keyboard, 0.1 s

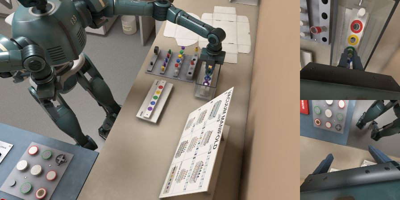R -356 684 529, -1 100 -1, -15 0 99, 110. L 262 899 874, 0 100 0, 95 0 -32, 15. Base. Camera 992, -3 79 61, 100 4 0

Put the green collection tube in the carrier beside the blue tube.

L> f1 z12
